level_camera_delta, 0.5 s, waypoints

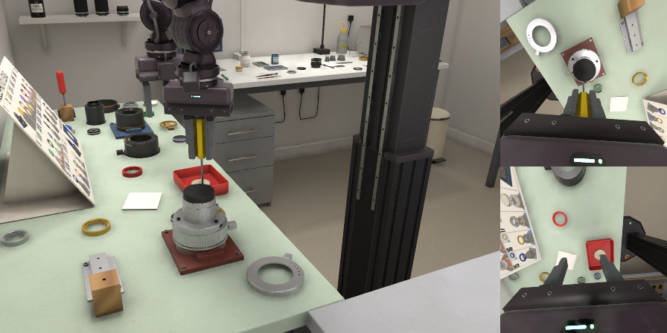R -191 289 980, -1 100 0, 92 1 40, 62. L -84 293 733, 0 100 0, -99 0 11, 20. Base. Camera 471, 0 40 92, 100 -1 0

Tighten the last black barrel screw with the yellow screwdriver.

R500500500500500500500 L505501501500365500480 B500500500
